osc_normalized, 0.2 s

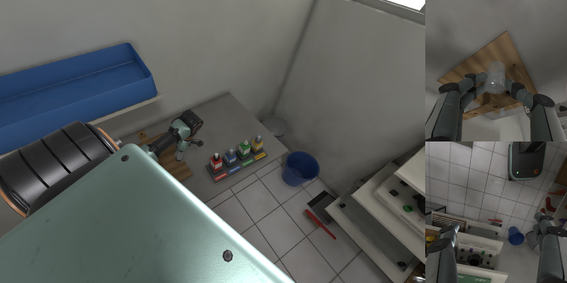R 375 -404 368, 0 0 -100, 0 100 0, 126, tips 0 -75 146, 12 74 147, -12 74 147. L 337 444 149, -24 23 -94, -80 -60 6, 29, tips 0 23 145, 12 -23 146, -12 -23 147. Base. Head 40 55. Camera 108 46 875, 44 37 -82, 64 -77 0

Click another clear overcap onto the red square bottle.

[-0.001, -0.003, -0.001, 0.000, 0.000, 0.000, -1.00, 0.000, 0.000, 0.000, 0.000, 0.000, 0.000, 0.000, 0.000, 0.000, 0.135, -0.182, 0.128, -0.069, -0.100, -0.568, 0.78, 0.000, 0.000, 0.000, 0.000, 0.000, 0.000, 0.000, 0.000, 0.000, 0.000, 0.000, 0.000, 0.000, 0.000]
